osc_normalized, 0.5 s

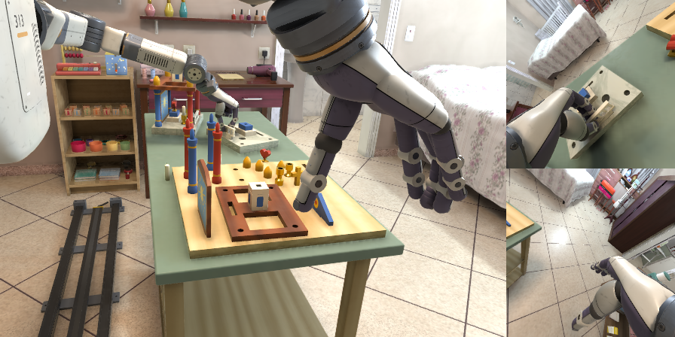R 484 -419 287, 0 0 -100, 100 0 0, 96, tips 15 -12 123, 21 106 124, 4 106 125, -13 107 122, -28 104 102. L 560 559 56, -1 8 -100, -99 -16 0, 1, tips 16 -38 124, 24 -55 125, 7 -53 125, -10 -41 62, -21 -40 56. Base. Camera 294 -704 439, 26 89 -38, 96 -26 5

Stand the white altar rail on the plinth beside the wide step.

[0.000, 0.000, 0.000, 0.000, 0.000, 0.000, -1.00, 0.000, 0.000, 0.000, 0.000, 0.000, 0.000, 0.000, 0.000, 0.000, 0.000, 0.000, 0.000, 0.000, 0.000, 0.000, 0.002, -0.002, -0.030, 0.000, 0.000, 0.000, 1.00, 0.000, 0.000, 0.000, 0.000, 0.000, 0.000, 0.000, 0.000, 0.000, 0.000, 0.000, 0.000, 0.000, 0.000, 0.000, 0.000, 0.000, 0.000]
